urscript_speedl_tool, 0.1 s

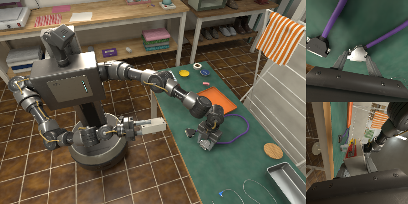R -22 733 496, 99 1 16, -5 -91 41, 41. L 270 841 457, -6 98 -18, 71 -8 -70, 55. Camera 859, 0 74 67, 100 0 0

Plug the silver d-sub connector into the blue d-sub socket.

speedl(in_tool([0.000, 0.000, 0.000, 0.00, 0.00, 0.00]), a=5) # right
rq_move(184) # right
speedl(in_tool([0.000, -0.036, 0.001, 0.17, 0.03, -0.03]), a=5) # left
rq_move(131) # left
